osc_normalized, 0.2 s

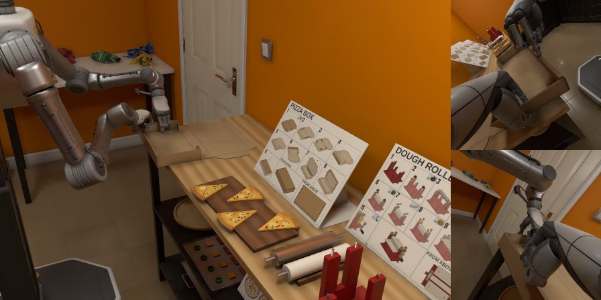R 478 91 62, 24 31 -92, 70 60 38, 0, tips 22 48 87, 18 52 135, 7 47 80, -11 43 71. L 579 181 18, 2 0 -100, 1 100 0, 14, tips 15 -28 134, 16 -70 135, 7 -47 80, -11 -44 71. Base. Camera 82 -1601 810, 38 81 -44, 91 -42 0

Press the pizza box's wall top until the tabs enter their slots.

[0.013, -0.002, 0.001, 0.008, 0.207, -0.004, 1.00, 0.000, 0.000, 0.000, 0.002, -0.009, -0.004, 0.000, 0.000, 0.000, 0.000, 0.000, 0.000, 0.001, 0.002, -0.001, 0.000, 0.000, 0.000, 0.57, 0.000, 0.000, 0.000, 0.000, -0.010, -0.001, 0.000, 0.000, 0.000, 0.000, 0.000, 0.000, 0.000, 0.000, 0.000]
